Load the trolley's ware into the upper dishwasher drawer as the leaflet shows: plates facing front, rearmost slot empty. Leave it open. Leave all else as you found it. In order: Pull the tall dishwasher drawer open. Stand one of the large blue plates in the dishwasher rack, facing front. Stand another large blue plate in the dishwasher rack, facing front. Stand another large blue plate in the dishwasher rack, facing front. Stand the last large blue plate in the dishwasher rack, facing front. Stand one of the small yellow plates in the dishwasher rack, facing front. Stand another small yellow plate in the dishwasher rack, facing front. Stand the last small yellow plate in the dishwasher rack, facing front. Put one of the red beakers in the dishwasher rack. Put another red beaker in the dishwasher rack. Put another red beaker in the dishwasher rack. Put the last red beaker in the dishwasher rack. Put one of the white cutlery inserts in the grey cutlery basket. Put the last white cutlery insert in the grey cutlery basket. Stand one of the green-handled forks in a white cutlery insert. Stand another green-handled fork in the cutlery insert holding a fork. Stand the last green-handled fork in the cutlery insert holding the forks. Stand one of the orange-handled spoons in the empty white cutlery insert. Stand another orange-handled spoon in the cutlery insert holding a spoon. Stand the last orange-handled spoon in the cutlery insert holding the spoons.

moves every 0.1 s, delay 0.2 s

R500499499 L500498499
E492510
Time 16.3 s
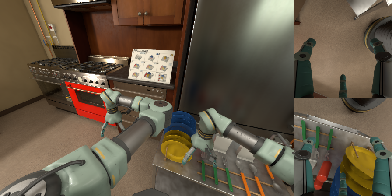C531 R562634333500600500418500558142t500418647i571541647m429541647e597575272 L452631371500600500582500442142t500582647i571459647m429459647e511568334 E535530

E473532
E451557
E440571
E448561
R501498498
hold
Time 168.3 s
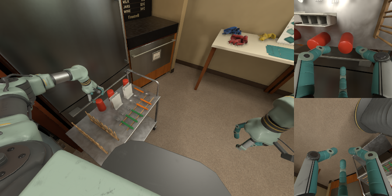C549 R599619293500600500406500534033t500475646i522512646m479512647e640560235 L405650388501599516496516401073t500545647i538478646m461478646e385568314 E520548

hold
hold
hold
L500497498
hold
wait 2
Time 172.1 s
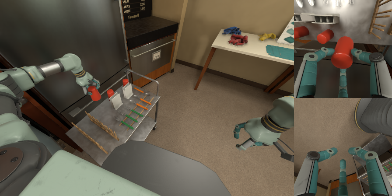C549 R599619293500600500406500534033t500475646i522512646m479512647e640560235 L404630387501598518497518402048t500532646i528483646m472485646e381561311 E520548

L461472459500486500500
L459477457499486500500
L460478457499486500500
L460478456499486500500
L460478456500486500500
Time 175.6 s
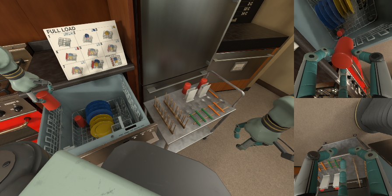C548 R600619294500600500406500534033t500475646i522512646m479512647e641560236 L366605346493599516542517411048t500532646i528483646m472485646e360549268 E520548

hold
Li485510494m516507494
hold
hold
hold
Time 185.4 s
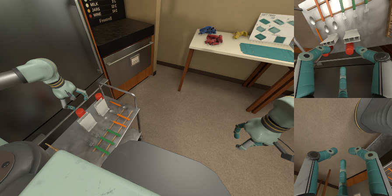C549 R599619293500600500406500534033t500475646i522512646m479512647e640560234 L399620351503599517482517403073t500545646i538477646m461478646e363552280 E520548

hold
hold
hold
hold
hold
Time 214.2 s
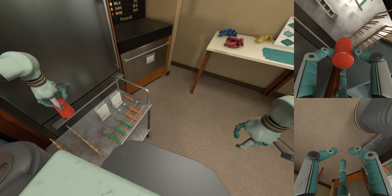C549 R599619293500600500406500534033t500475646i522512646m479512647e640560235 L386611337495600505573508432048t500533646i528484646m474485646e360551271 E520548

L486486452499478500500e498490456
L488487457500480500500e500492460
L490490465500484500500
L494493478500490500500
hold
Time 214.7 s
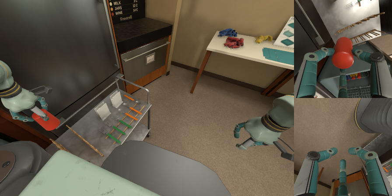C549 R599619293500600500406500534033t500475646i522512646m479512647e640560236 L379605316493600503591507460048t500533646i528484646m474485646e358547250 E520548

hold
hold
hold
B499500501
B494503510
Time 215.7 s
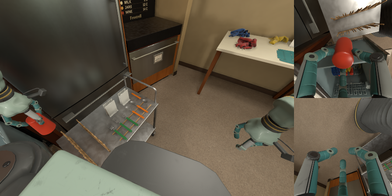C549 R598620292499600500406499534033t500475646i522512646m479512647e640560232 L377604311492600502594508466048t500533646i528484646m474485646e358545247 E520548

B455522565
B462519556
B472513541
B485507523
Li485511494m514510494 B493506512
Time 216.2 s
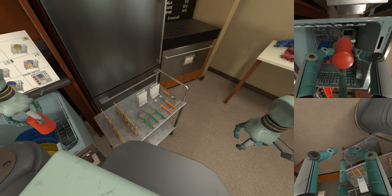C548 R600619294500600500406500534033t500475646i522512646m479512647e643561236 L379605313494600502594507466048t500533646i528484646m474485646e362546249 E520548

B493512518
B485524536
B477536553
B470544564
B467547569
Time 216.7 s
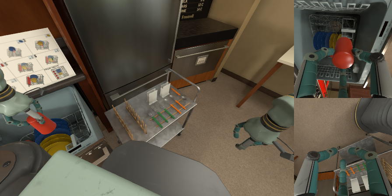C549 R598621293498600500406499534033t500475646i522512646m479512647e638560232 L377603312492600502594508466048t500533646i528484646m474485646e357545247 E520548

B468546568
B473540560
B480530546
B488518529
hold
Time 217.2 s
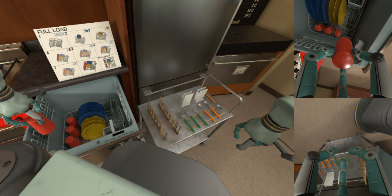C548 R601618293500600500406500534033t500475646i522512646m479512647e645560234 L379605312494600502594506466048t500533646i528484646m474485646e363546248 E520548

hold
hold
hold
hold
hold
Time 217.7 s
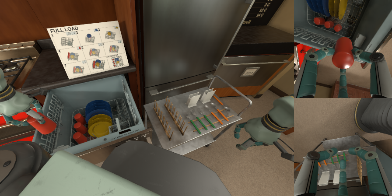C549 R599620293499600500406499534033t500475646i522512646m479512647e639560235 L378604313493600502594507466048t500533646i528484646m474485646e357545245 E520548

hold
hold
hold
hold
hold
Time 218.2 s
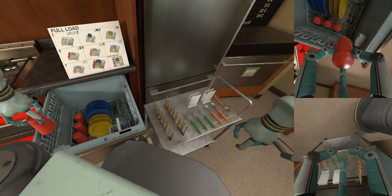C548 R599619293500600500406500534033t500475646i522512646m479512647e640560236 L378605313493600502594507466048t500533646i528484646m474485646e359546245 E520548

hold
L501515498
L502532498
L504550498e499518506
L504557499500500500500e498521509
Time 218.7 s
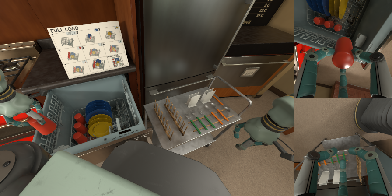C548 R599619293500600500406500534033t500475646i522512646m479512647e640560236 L378607312493600502594507466048t500533646i528484646m474485646e358546245 E520548

Re500500500 L505562499e499523511
L504562498500499500500e500518514
L504563498e500516517
L504562498e501517521
L504561498
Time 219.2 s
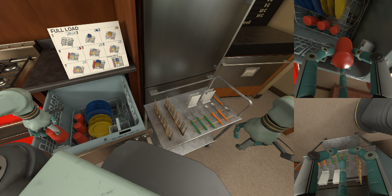C548 R599619293500600500406500534033t500475646i522512646m479512647e640560236 L380634312493600501594507466048t500533646i528484646m474485646e358554249 E520548

L503560498500500500500e502502537
L502559498e505494552
L501558498e509492563
L501557499e514498567
L501557498
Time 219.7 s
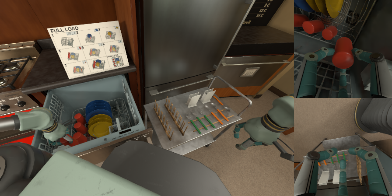C549 R599619293500600500406500534033t500475646i522512646m479512647e640561236 L381663312493600501594507466048t500533646i528484646m474485646e359558263 E520548

L501554499
L501549499e523524547
L501537499
L501527497
L501518498
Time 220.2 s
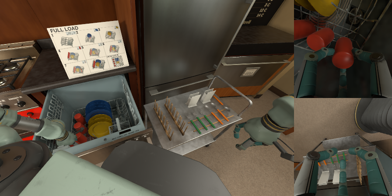C549 R599619293500600500406500534033t500475646i522512646m479512647e640561235 L381687312493600501594507466048t500533646i528484646m474485646e367561291 E520548

L501512499
Lt500486496m513510495
L501502499
hold
hold
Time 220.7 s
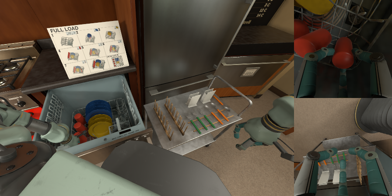C549 R599619293500600500406500534033t500475646i522512646m479512647e640561235 L382695311493600501594507467048t500533646i528484646m474485646e371568297 E520548

hold
Lt500493498i493506498m507505498
Lt500500499i500500501m501500500
L500499500500500499500t500502500i501499500m499499500
Lt500502500i502499500m498499500
Lt500503500i503499499m497498499
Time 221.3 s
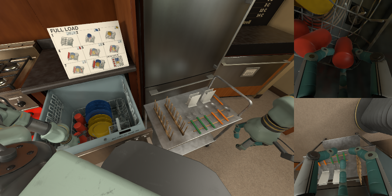C549 R599619293500600500406500534033t500475646i522512646m479512647e640561236 L382695311493600501594507467050t500535646i529483647m473485647e371568297 E520548

Lt500503500i503499500m497499500
Lt500501500i502499500m496498500
Lt500501500
L500491499i501499500m498498500e495496492
L501478498e488487482
L500462498e482476472
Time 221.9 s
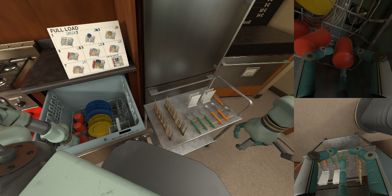C549 R599619293500600500406500534033t500475646i522512646m479512647e640561236 L382695312494600501594506467058t500538646i532482646m468482646e371568297 E520548

L501451498
L501443498
L501438497
L501436496
L501435496
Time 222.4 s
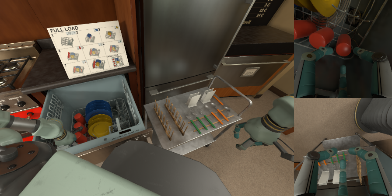C549 R599619293500600500406500534033t500475646i522512646m479512647e640561236 L382679311494600501594506467060t500538646i533481646m467481646e364558285 E520548

L502435496
L501435496
L505436499t500492500i493504500m507504500
L512439505500502500500t500489500i490506500m510506500
L524448514500506500500t500489500i490506500m510506500
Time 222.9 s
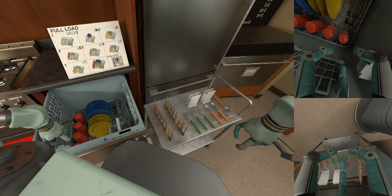C549 R599619293500600500406500534033t500475646i522512646m479512647e640561236 L382650310494600501594506467060t500538646i533481646m467481646e359544265 E520548

L536463525499510500500t500489500i490506500m510506500e502506521
L546478533499512499500t500499500i499501500m501501500
L551487538499513499500t500495498i493504497m507504497
L551491538499514499500t500496500i496502500m504502500
L551492537499514499500t500497501i497501501m503502501
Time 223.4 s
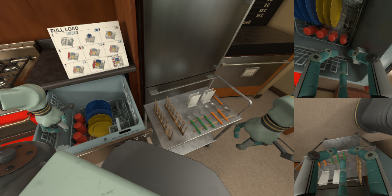C548 R599619294500600500406500534033t500475646i522512646m479512647e640561236 L393630318494600501590506457032t500524646i521488646m479488647e360540266 E520548

L551492537500514499500t500498501i498501501m502501501
L552491537500514499500t500498499i497502499m503502499
L552491537500514499500t500492497i490506495m510505495
L552492537500514499500t500498499i498501499m502501499e532526555
L551492537500514499500t500496498i494503497m506503497
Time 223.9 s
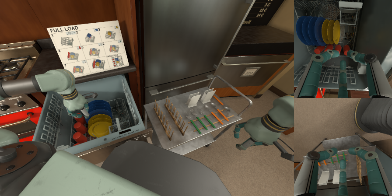C549 R599619293500600500406500534033t500475646i522512646m479512647e640560236 L416626335496600501579504439023t500520646i517490646m483490646e366554289 E520548

L551491538500514499500t500504502i505497503m495497503
L551491537499514499500t500499500i499501500m501501500
L551492537500513499500t500495498i494504497m506504497
L551492537500513499500t500501501i503498501m497498501
L551492537500514498500i505497503m495497503
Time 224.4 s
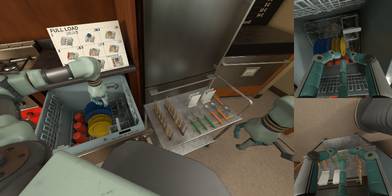C549 R599619293500600500406500534033t500475646i522512646m479512647e640560235 L439623352498600500564502423016t500518645i513492645m487492645e382563312 E520548

L546492533500513499500
L538493527500511499500t500502501
L526495518500507499500
L513497509
hold
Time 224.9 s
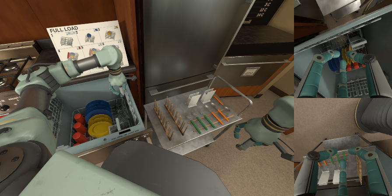C549 R599619293500600500406500534033t500475646i522512646m479512647e640560235 L461620368499600500547500412021t500518646i516491647m484491647e402566329 E520548

L500498499501500500500
hold
hold
B501497499
B504489498
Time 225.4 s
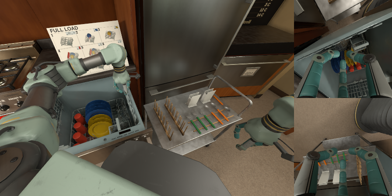C549 R599619293500600500406500534033t500475646i522512646m479512647e640560235 L464620370500600500544500410021t500519646i516491647m484491647e406566331 E520548

L500499499 B510476496
B515463494
B519452492
B522444491
B524439490
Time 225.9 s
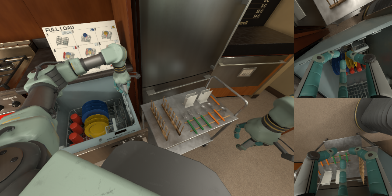C549 R601618293501600500406500534033t500475646i522512646m479512647e643560235 L466620370501600500544500410021t500519646i516491647m484491647e409566331 E520548

B524438490
B524439490
B522443490
B520450491
B516460493
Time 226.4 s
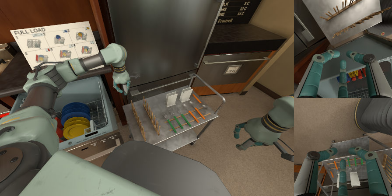C549 R599619293500600500406500534033t500475646i522512646m479512647e639560235 L464620370500600500544500410021t500519646i516491647m484491647e405566331 E520548

B511472495
B506485497
B505493499
B510492498
B521483496
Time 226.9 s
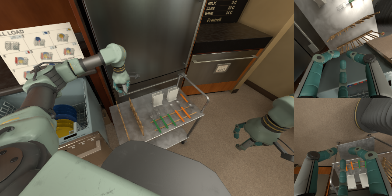C549 R598619293499600500406499534033t500475646i522512646m479512647e637560235 L463619370499600500544500410021t500519646i516491647m484491647e403566330 E520548

B532473493
B541465491
B547459489
B550456488
B550457488
